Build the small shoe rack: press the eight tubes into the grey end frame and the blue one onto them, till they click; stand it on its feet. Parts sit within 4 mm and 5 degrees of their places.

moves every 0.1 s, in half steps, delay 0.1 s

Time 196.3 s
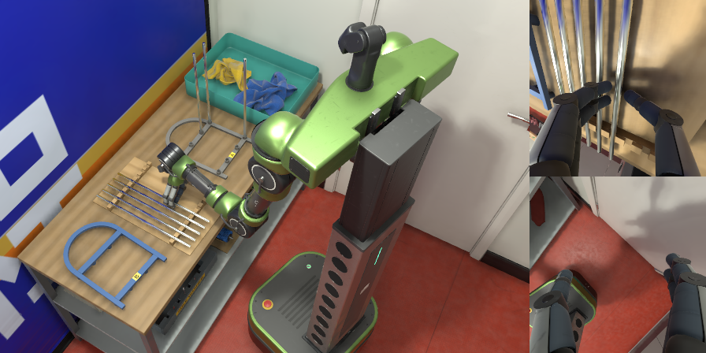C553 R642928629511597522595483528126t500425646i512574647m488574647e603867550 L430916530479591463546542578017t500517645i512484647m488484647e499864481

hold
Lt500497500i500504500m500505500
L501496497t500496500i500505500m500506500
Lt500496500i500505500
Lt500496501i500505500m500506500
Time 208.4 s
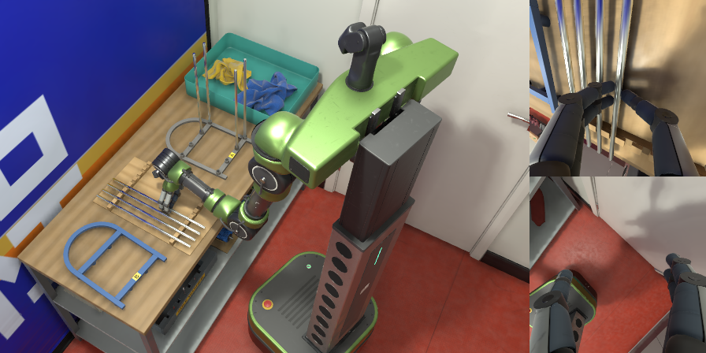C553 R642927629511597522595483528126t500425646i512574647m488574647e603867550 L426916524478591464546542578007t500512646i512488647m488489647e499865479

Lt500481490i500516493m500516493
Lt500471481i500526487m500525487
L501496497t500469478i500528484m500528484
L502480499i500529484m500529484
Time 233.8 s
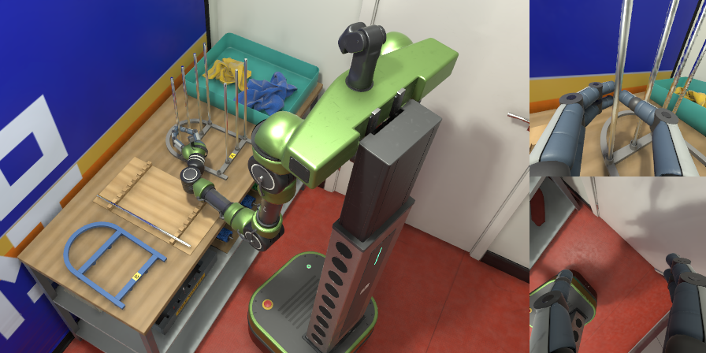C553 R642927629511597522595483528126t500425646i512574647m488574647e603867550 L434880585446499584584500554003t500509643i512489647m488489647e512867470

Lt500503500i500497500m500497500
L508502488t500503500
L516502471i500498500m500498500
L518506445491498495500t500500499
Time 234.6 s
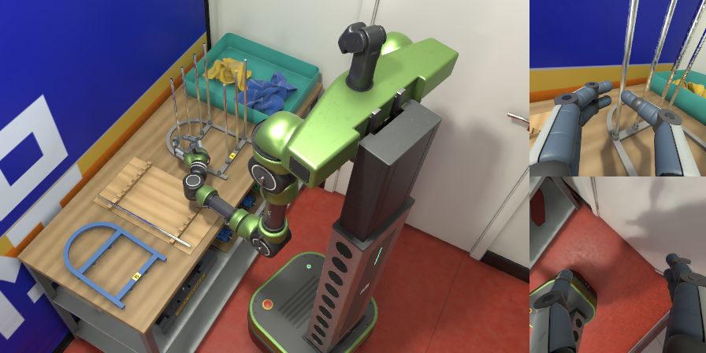C553 R642928629511597522595483528126t500425646i512574647m488574647e603867550 L437883575446509584584500555012t500513643i512484647m488484647e518868464

L461538395442484462500
L457538399440480461500
L455536400438476461500
L456532402439474463500
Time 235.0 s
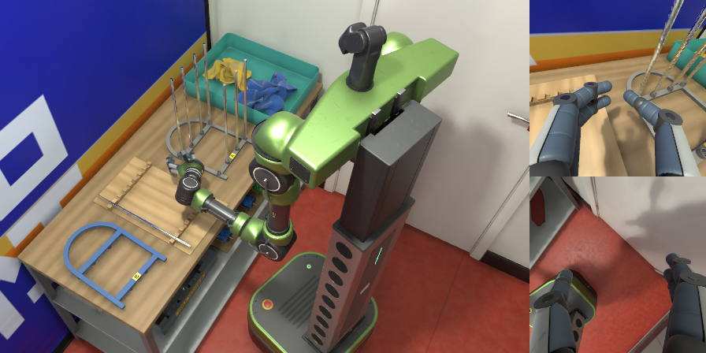C553 R642928629511597522595483528126t500425646i512574647m488574647e603867550 L432890558445542572580501560016t500517645i512484646m488483646e521868462

L458530403437470466500
L463526403438468468500
L466524406438468468500
L469520407438466468500
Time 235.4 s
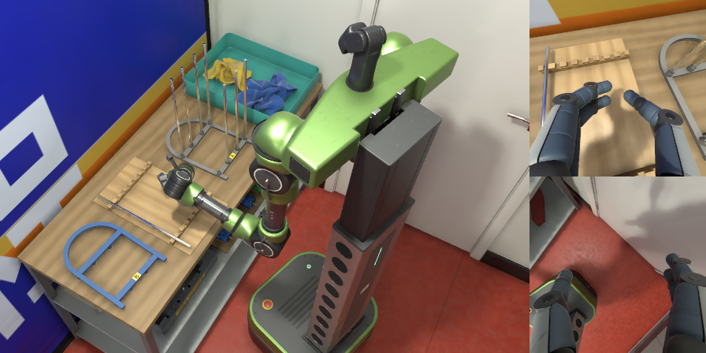C553 R642927629511597522595483528126t500425646i512574647m488574647e603867550 L425896543448573545571508570016t500517645i512483646m488483646e516868465

L469520409441466469500
L472520410441464469500
L475522411442464471500
L479524411442464472500
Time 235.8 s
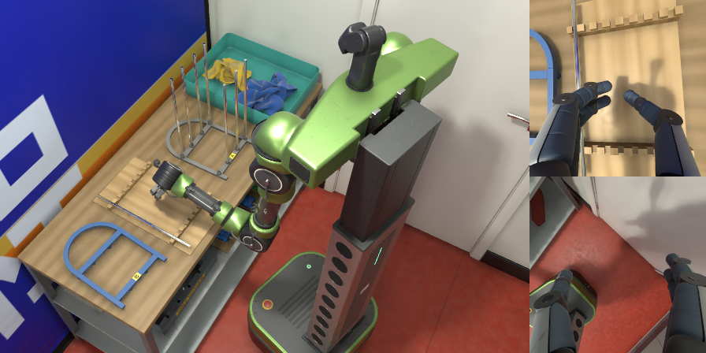C553 R642927629511597522595483528126t500425646i512574647m488574647e603867550 L420900528457590510560521577016t500517645i512483646m488483646e507867470

L483526414443464474500
L488524427452470479500
L491518443462476483500
L496512465
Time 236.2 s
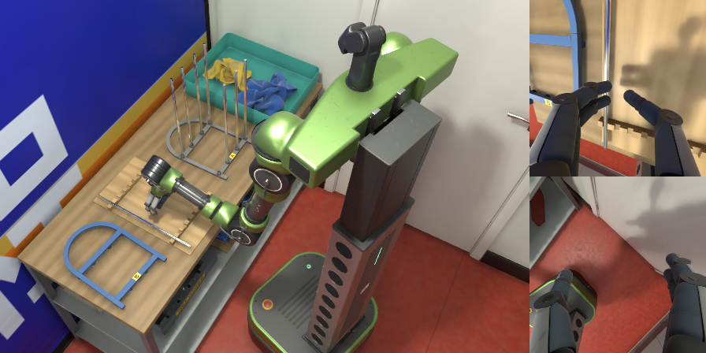C553 R642927629511597522595483528126t500425646i512574647m488574647e603867550 L417904514472593475549536579016t500517645i512483646m488483646e499865474

L498504481489492494500
L501502491
hold
hold
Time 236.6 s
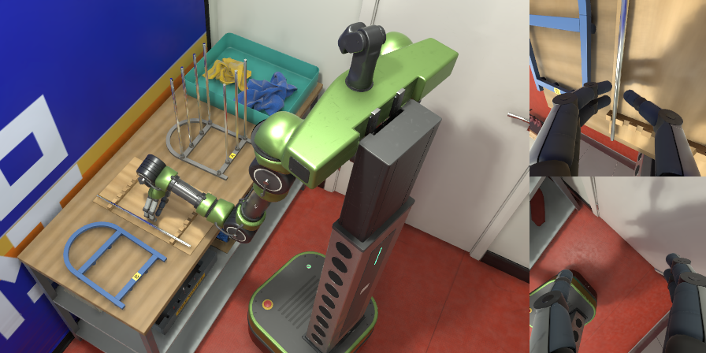C553 R642927629511597522595483528126t500425646i512574647m488574647e603867550 L417906509479591464546542578016t500517645i512483646m488483646e496864476

L499510494
L497522488
L495538483
L493546479
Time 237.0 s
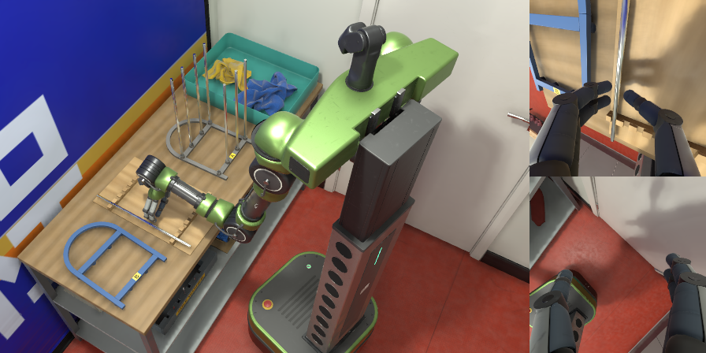C553 R642927629511597522595483528126t500425646i512574647m488574647e603867550 L417907508479591464546542578016t500517645i512483646m488483646e496864476

L491546480
L493540479
L496528485
hold
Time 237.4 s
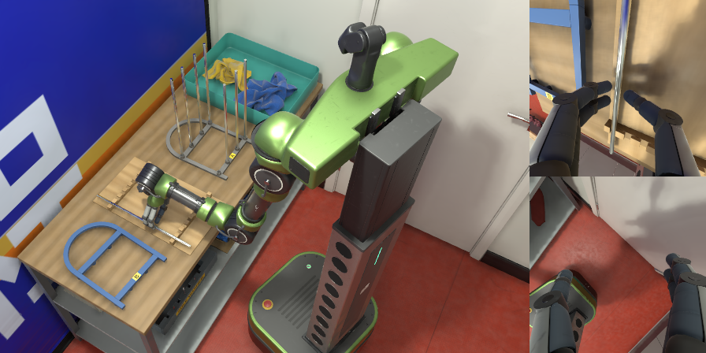C553 R642927629511597522595483528126t500425646i512574647m488574647e603867550 L415914506479591464546542578016t500517645i512483646m488483646e496865475

hold
hold
hold
Lt500496500i500504500m500503500
Li500505500m500504500
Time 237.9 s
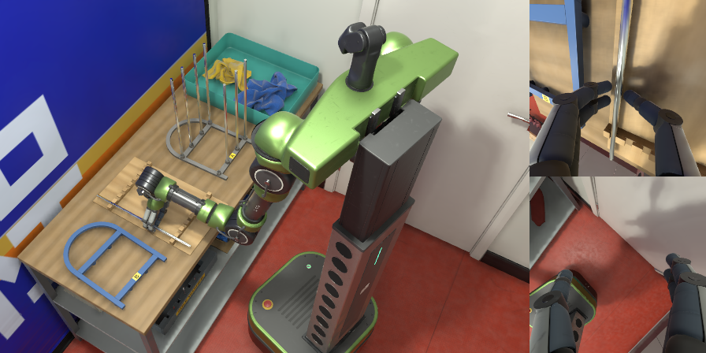C553 R642927629511597522595483528126t500425646i512574647m488574647e603867550 L415916505479591464546542578016t500517645i512483646m488483646e497865474

Lt500495500m500504500
Lt500495500i500505500m500504500
Lt500495500i500505500m500504500
Lt500501500i500500499m500505500
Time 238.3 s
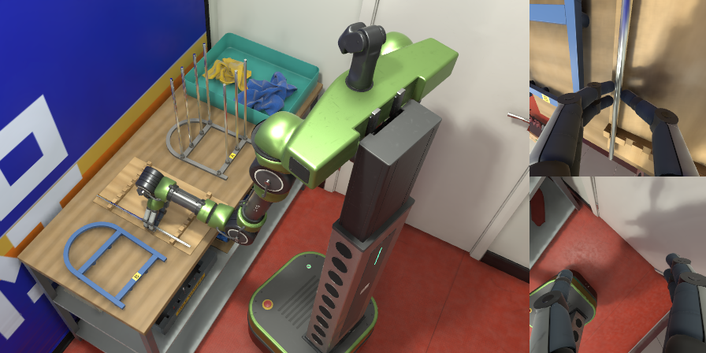C553 R642927629511597522595483528126t500425646i512574647m488574647e603867550 L415916505479591464546542578007t500512646i512488647m488487647e497865474

Lt500493497i500506497m500505498
Lt500480489i500516492m500515493
Lt500469480i500525487m500523487
Lt500468478i500527486m500525486
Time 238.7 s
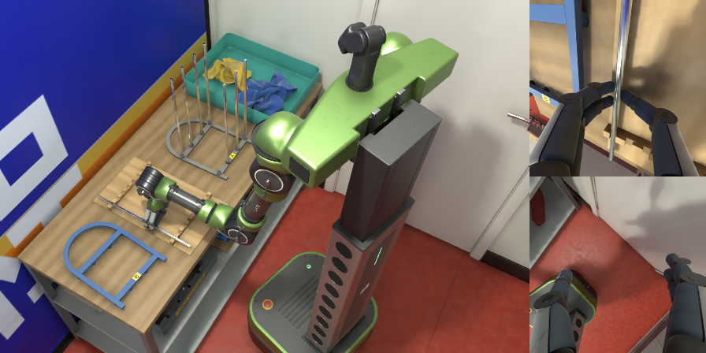C553 R642927629511597522595483528126t500425646i512574647m488574647e603867550 L415916505479591464546542578004t500510645i512489646m488489646e497865474

L500496500t500469480
L500482500t500471481i500528485m500526485
L503464503501502502500
L513442514511508504500
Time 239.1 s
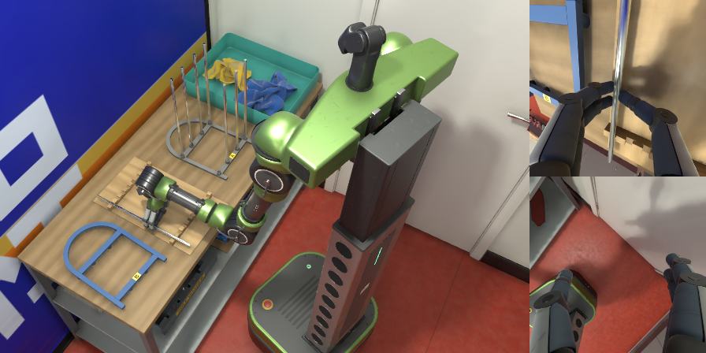C553 R642927629511597522595483528126t500425646i512574647m488574647e603867550 L415915505479591464546542578003t500509643i512489646m488489646e497865474

L524424531520516507500
L539412551534526509500
L549408564544534512500
L559414571551538517500
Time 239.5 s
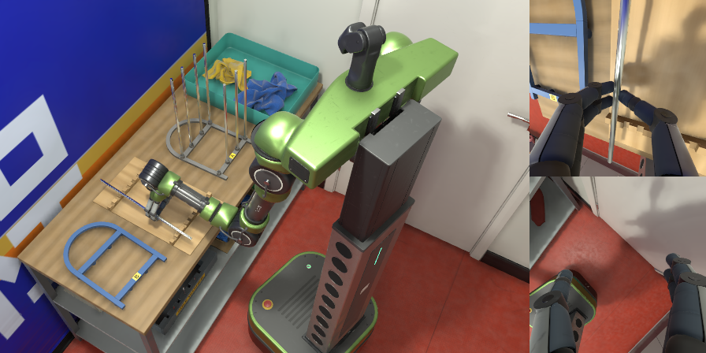C553 R642927629511597522595483528126t500425646i512574647m488574647e603867550 L419903510472593477552535578003t500509643i512489646m488489646e499865473

L562420573554540520500
L564428573556538524500
L564430573559536527500
L566432572561534526500
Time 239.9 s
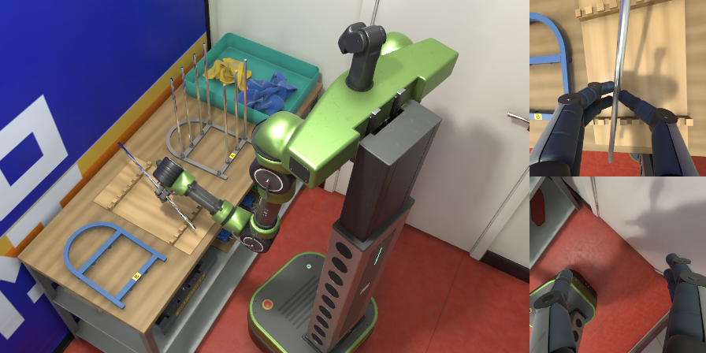C553 R642927629511597522595483528126t500425646i512574647m488574647e603867550 L428891523461591511565519573003t500509643i512489646m488489646e509867469

L568434571561534526500
L572436571561534526500t500472483m500527485
L575440572562534528500
L578444571562534528500
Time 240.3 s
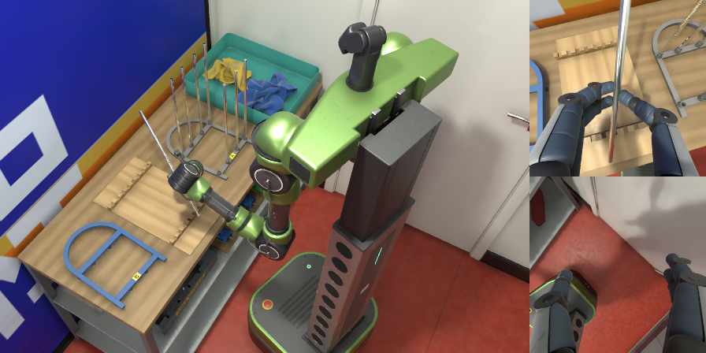C553 R642927629511597522595483528126t500425646i512574647m488574647e603867550 L438881536454575547577507564003t500509643i512489646m488489646e521868463

L581450572562532528500
L585456572563530530500
L588464573563526530500
L593472573563526530500
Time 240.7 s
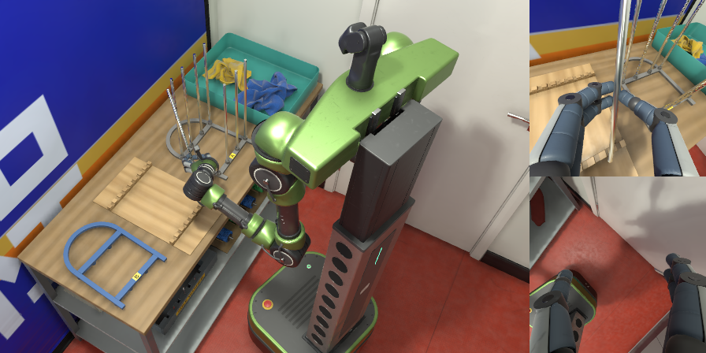C553 R642928629511597522595483528126t500425646i512574647m488574647e603867550 L451872549455547576586500551003t500509643i512489646m488489646e532867456

L592480572563524530500
L587494565558522528500
L576510556550518524500
L553526538534512518500
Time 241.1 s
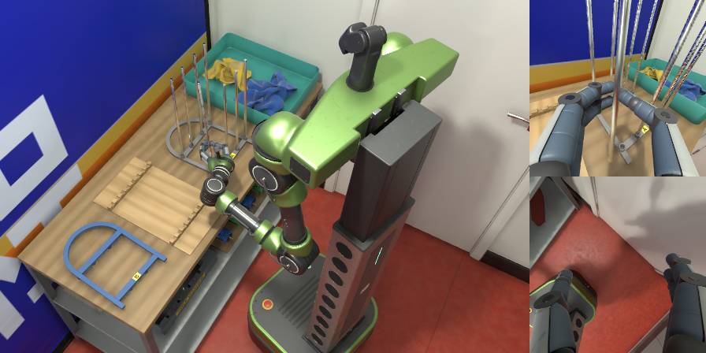C553 R642928629511597522595483528126t500425646i512574647m488574647e603867550 L466869561461513591592499539003t500509643i512489646m488489646e538865449

L530536520
L514530507
hold
hold
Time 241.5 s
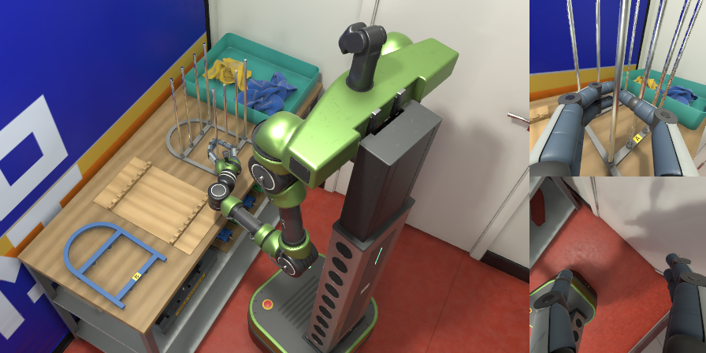C553 R642928629511597522595483528126t500425646i512574647m488574647e603867550 L471873565464501593593501536003t500509643i512489646m488489646e537865447

Li500528484m500528484
hold
hold
L499512498504500500500
L497526499506500499500
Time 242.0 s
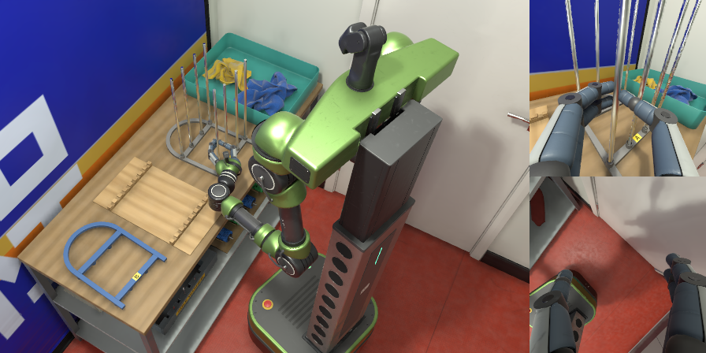C553 R642928629511597522595483528126t500425646i512574647m488574647e603867550 L471874565465500594594501535003t500509643i512489646m488489646e537865447

L497538499
L497542497t500473484
L498544496
L500540496
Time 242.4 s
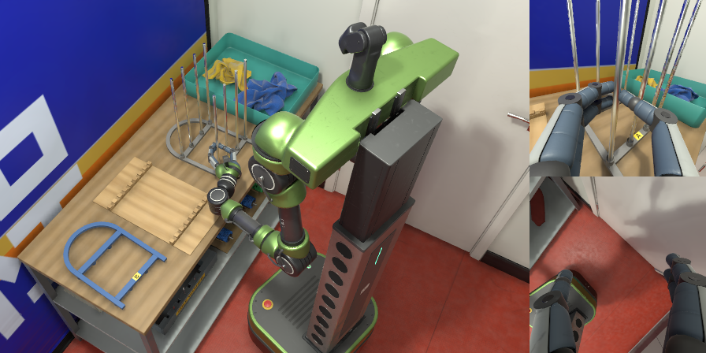C553 R642928629511597522595483528126t500425646i512574647m488574647e603867550 L471879565465498594594500535003t500509643i512489646m488489646e536865448

L501528497
hold
L501514497t500470480i500527486m500525486
L501504497
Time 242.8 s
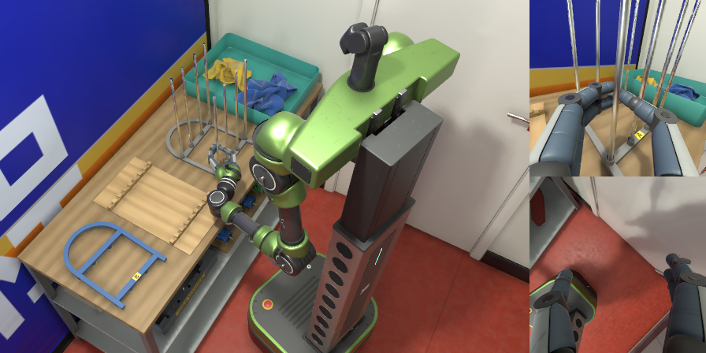C553 R642928629511597522595483528126t500425646i512574647m488574647e603867550 L471881565465496593594500535003t500509644i512489646m488489646e535865449

L499496498
L499490498499500498500
hold
hold
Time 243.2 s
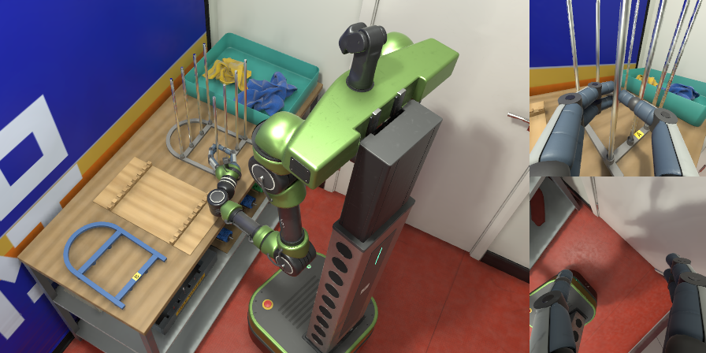C553 R642928629511597522595483528126t500425646i512574647m488574647e603867550 L471881565465498594594500535003t500508643i512489646m488489646e535865448

L501492497
hold
hold
hold
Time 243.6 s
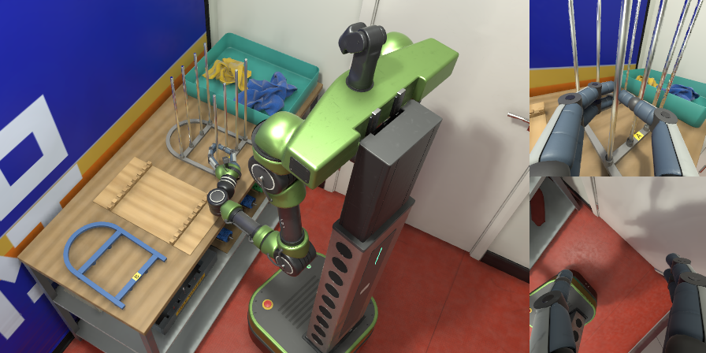C553 R642927629511597522595483528126t500425646i512574647m488574647e603867550 L471880565465497593594500535003t500508643i512489646m488488646e535865448

hold
R484492503504498500500t500507500i500493500m500493500 L499502498t500483491i500516493m500515493
R466486506510498502500t500512500i500488500m500488500 L499506498t500498500i500502500m500502500
R436472512518494505500t500511500i500489500m500489500 Lt500501500i500499500m500499500
R409460517524492509500t500511499i500490499m500490499 L499504494t500502500i500498500m500498500
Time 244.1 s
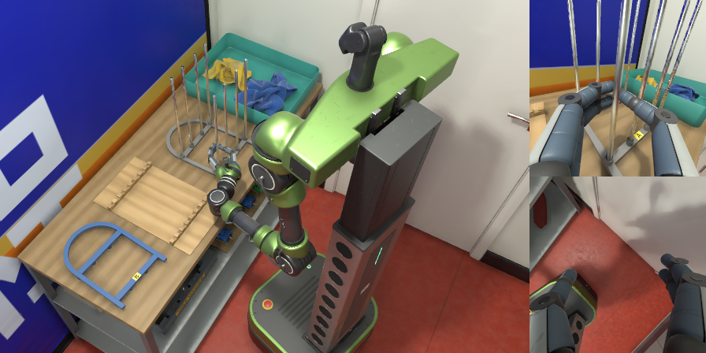C553 R639926630511596525594482528114t500434646i512565647m488565647e603867549 L471880565465497594594500535005t500510644i512488647m488487647e535865448

R389446520528488514500t500511500i500489500m500489500 L505500481t500503499i500497499m500497499
R378438520529486516500t500511500i500489500m500489500 L508502462500502500500t500507500i500494499m500494499
R373434518528482519500t500512500i500488500m500488500 L495510437498506496500t500509501i500494500m500494500
R373430518527480521500t500511500i500489500m500489500 L473520416497512493500
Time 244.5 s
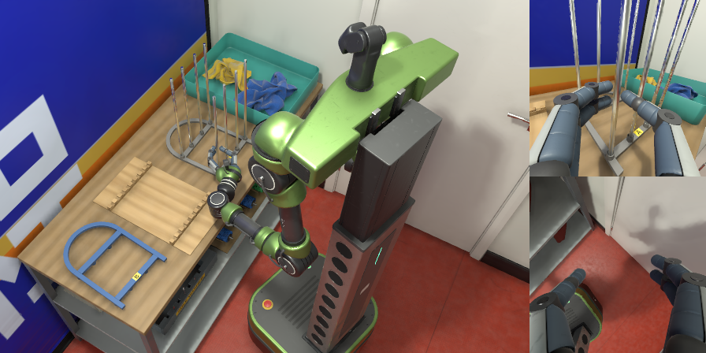C553 R622918633503592539594484531088t500447646i512552647m488552647e598868542 L471881562465497594594500535014t500515644i512483646m488483646e537865447

R372428516523476523500t500511500i500489500m500489500 L444532406493518488500t500504501
R372428516519472524500t500511500i500488500m500488500 L421538401490520487500t500502501
R372426516517468525500t500512500i500488500m500488500 L405538400486514482500
R374426515516466526500t500512500i500488500m500488500 L396536395481504482500
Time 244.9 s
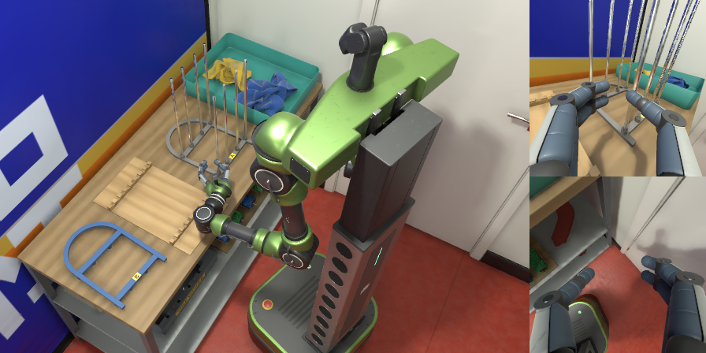C553 R601907637486586549590491542062t500460646i512539647m488539647e596868537 L463885548474502596596495526023t500521645i512480647m488480646e539865454

R375426512514464527500t500512500i500488500m500488500 L392530396479492481500
R375424512514464527500t500513500i500488500m500488500 L390528397474482481500
R377424512515464524500t500513500i500487500m500487500 L389524400472474481500
R376422510515464524500t500505499i500496499m500496499 L387524400472470481500
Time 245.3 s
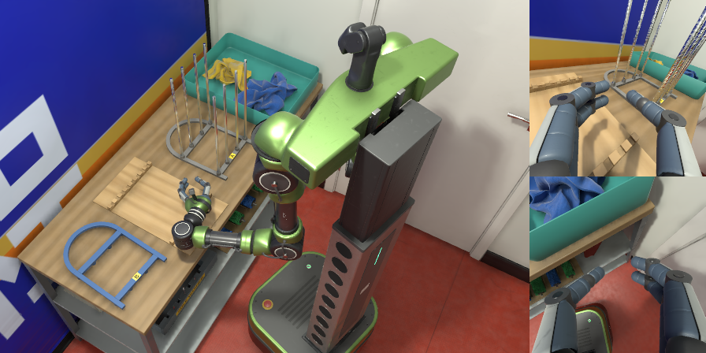C553 R581895639466579550582499558033t500475646i512525647m488525647e597868538 L446891532471516594594489531024t500521645i512480647m488480646e530867462

R377420507515464524500t500518493i500486495m500486495 L387522400473468483500
R377418507515464524500t500504499i500497499m500497499 L387522400474468485500
R378416505515466524500t500516494i500487496m500487496 L389522398475470487500
R380416504515466524500t500495503i500502502m500502502 L392520396475472487500
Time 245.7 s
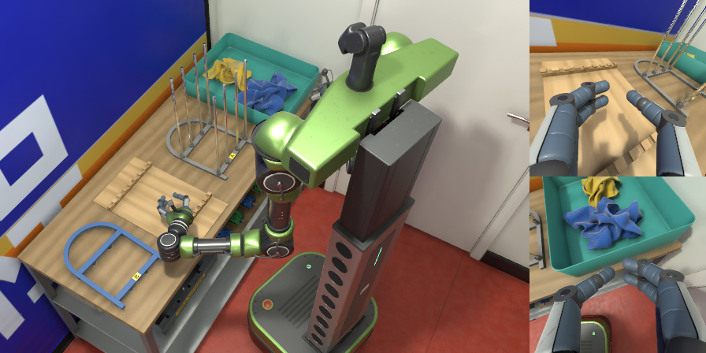C553 R561883641447570548569503572011t500487643i512515645m488515645e598868543 L428895517459532585587486547024t500521645i512480647m488480646e523868464

R381416501514466522500t500505499i500496500m500496500 L393518393474476485500
R381414501512466523500t500491504i500505503m500505503 L396516390473478483500
R380414499511466521500 L398514389472480481500
R382412499511466521500 L400512389472480480500
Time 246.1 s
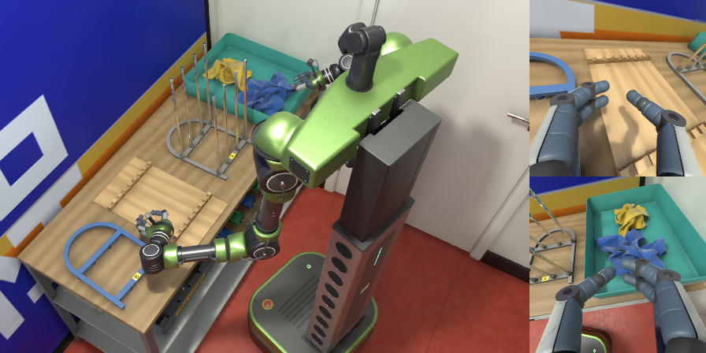C553 R541869641431559542554504584010t500487644i512514646m488514646e597867551 L411899500452547574579487560024t500521645i512480647m488480646e511868463

R382412499511464521500 L401510386471480478500
R382412499511464521500 L401508386470480476500
R381412497511464519500 L403508385469478474500
R381410497511464519500 L405508384468478472500
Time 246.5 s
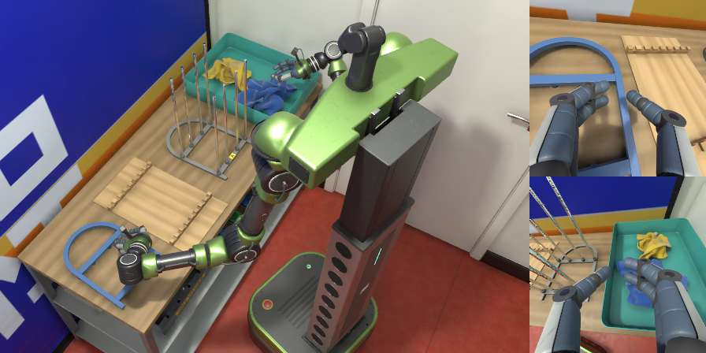C553 R522855641418549530537504593016t500482646i512516647m488516647e593865563 L395901482452563560570487570024t500521645i512480647m488480646e495865458

R383410496511466519500 L407512381468480472500
R383410496509468520500 L412514381468482470500
R385410495507470521500 L420516380468484470500
R384408493507474521500 L432516383470488471500
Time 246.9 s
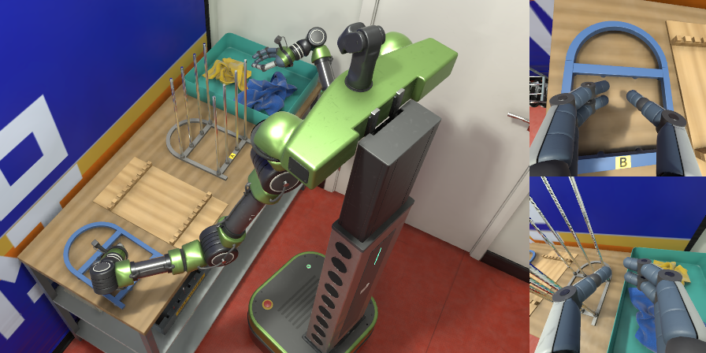C553 R502841640409539517519502598017t500482646i512516647m488516647e585861576 L380904463457579543561489579024t500521645i512480647m488480646e478858451

R388410494505476522500 L450514399474492476500
R397416492504480520500 L469508422481496482500
R416430492503484516500 L484502452486498488500
R439446494501488513500 L494498476
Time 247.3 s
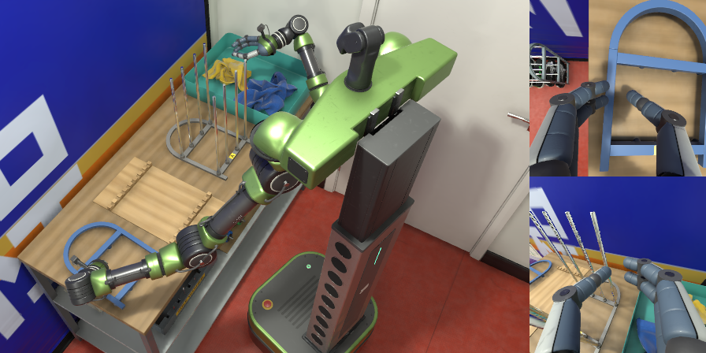C553 R484828639404529505506501600017t500482646i512516647m488516647e575854586 L372907447467589531556492582024t500521645i512480647m488480646e463847444

R465466495
hold
hold
R502498499501500502500
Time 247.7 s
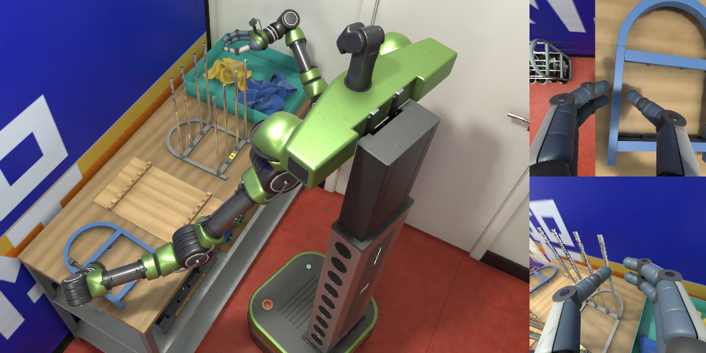C553 R478822638403525502502500600017t500482646i512516647m488516647e570850590 L372907445468590529556493583024t500521645i512480647m488480646e460845443

L502498499
R502500499
L503500501
L499508503
L497520508
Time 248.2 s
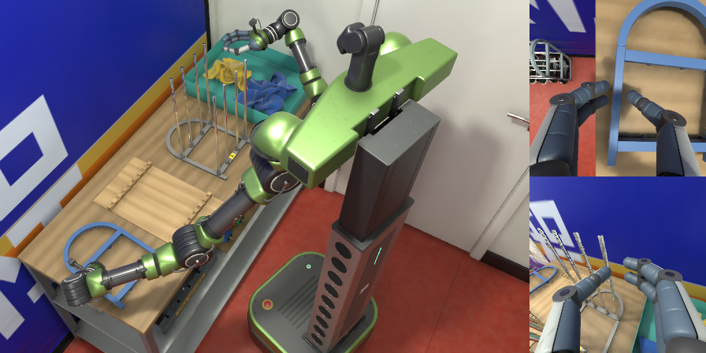C553 R478822638403524502502500600017t500482646i512516647m488516647e570850589 L371907445468590529556493583024t500521645i512480647m488480646e460845443

L492534512
L489546516
L488546514
L490540511
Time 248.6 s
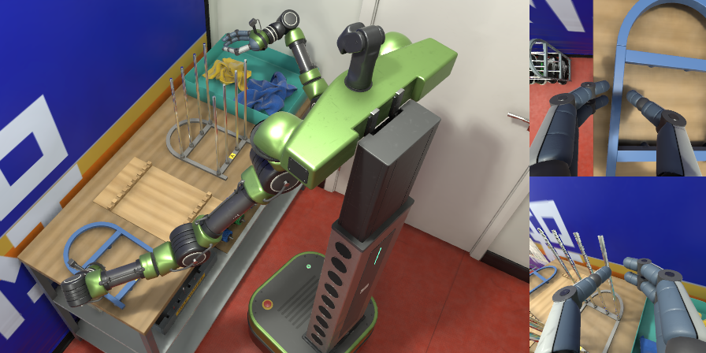C553 R478822638403524502502500600017t500482646i512516647m488516647e570850589 L370912447468590529556493583024t500521645i512480647m488480646e458843443

L496526506
hold
hold
L503498501
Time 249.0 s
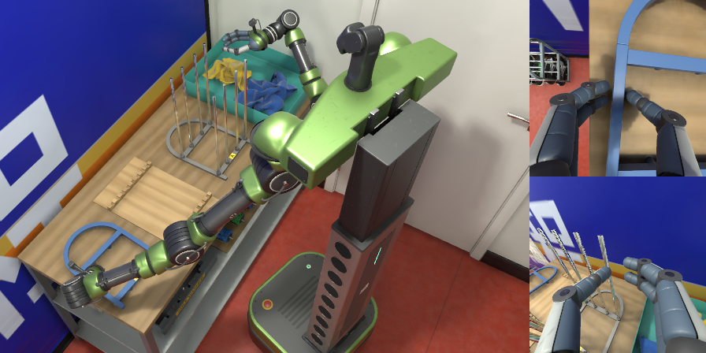C553 R478822638403524502502500600017t500482646i512516647m488516647e570850589 L368917448468590529556493583024t500521645i512480647m488480646e454839443

hold
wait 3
L505494502
hold
hold
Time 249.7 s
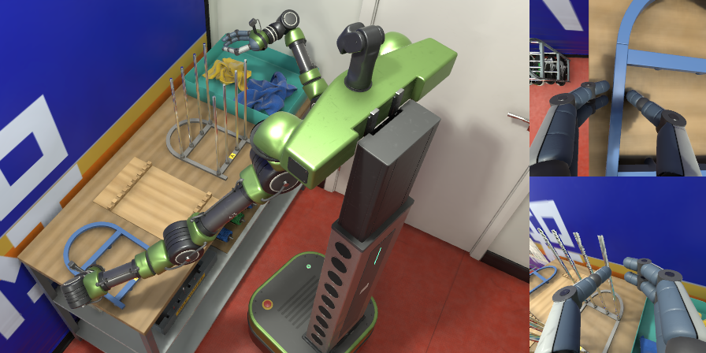C553 R478822638403524502502500600017t500482646i512516647m488516647e570850589 L368917448468590529556493583024t500521645i512480647m488480646e454839443

hold
hold
Lt500496500i500504500m500504500
Lt500495500i500505500
Lt500495500i500505500m500505500
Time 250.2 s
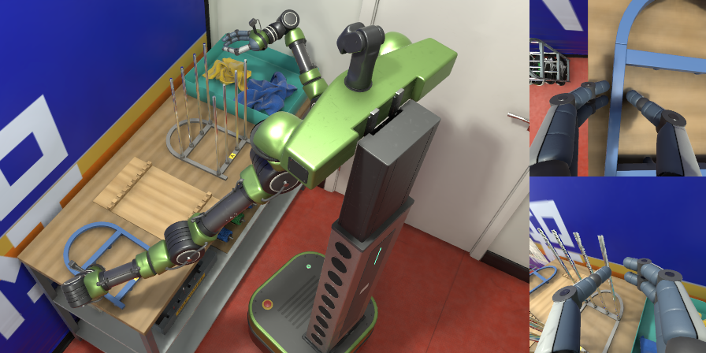C553 R478822638403524502502500600017t500482646i512516647m488516647e570850589 L369917449468590529556493583023t500520645i512481647m488480646e455840443

Lt500495500i500505500m500505500
Lt500495500i500506500m500505500
Lt500499500i500501500m500501500
Lt500485493i500512495m500511495
Lt500471483i500523488m500522489
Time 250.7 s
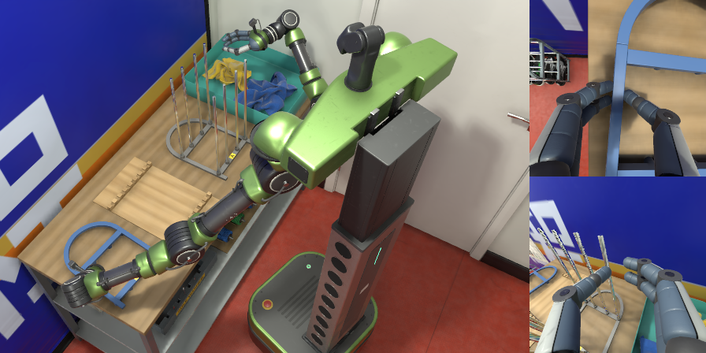C553 R478822638403524502502500600017t500482646i512516647m488516647e570850589 L369917449468590529556493583013t500516646i512486647m488485647e455840443

L503494501t500463474i500531482m500530483
L503480501i500530483
R504498500 L504460500t500465476i500530483m500530484
L504434500t500466477
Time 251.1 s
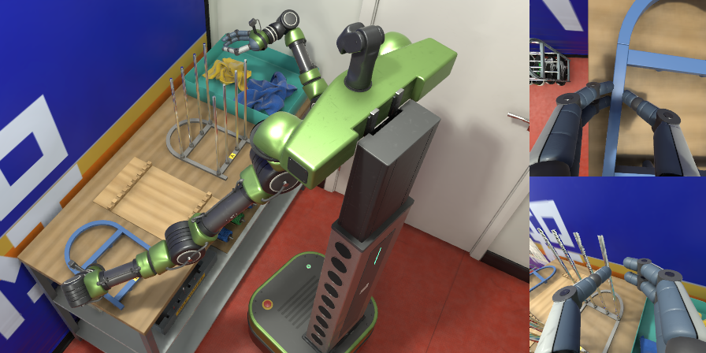C553 R478822638403524502502500600017t500482646i512516647m488516647e570850589 L369916449468590529556494583009t500512644i512487646m488486646e455840443

L504414498i500531483
L504412498
L502424499
L503450501
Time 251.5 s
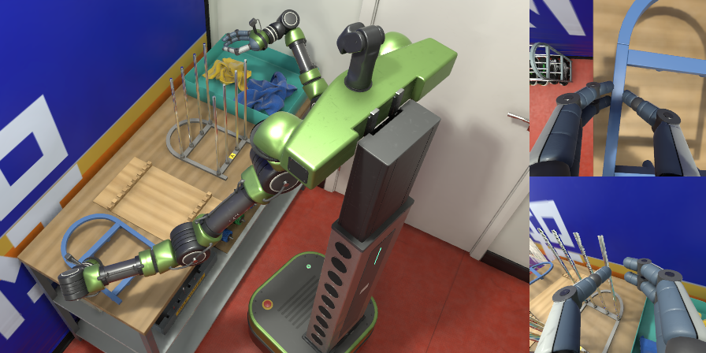C553 R478822638403524502502500600017t500482646i512516647m488516647e570850589 L369904448468590528556494583009t500512644i512487646m488486646e459844444

L503472501
hold
hold
hold
